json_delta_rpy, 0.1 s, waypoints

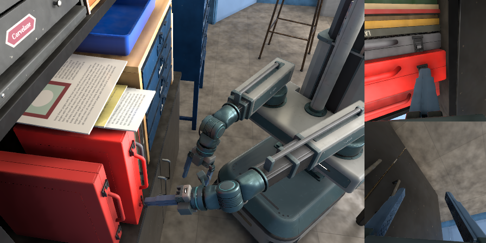R 536 -79 523, 33 6 -94, -18 98 0, 80. L 752 -27 665, 67 -66 -34, -24 24 -94, 0. Camera 955 387 1418, -44 -58 -69, -80 60 1

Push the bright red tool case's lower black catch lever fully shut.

{"right": {"position": {"x": 0.3, "y": -0.6, "z": -0.7}}, "left": {"position": {"x": 7.7, "y": -3.4, "z": -0.6}, "rotation": {"roll": -0.2, "pitch": -0.3, "yaw": 0.0}}}
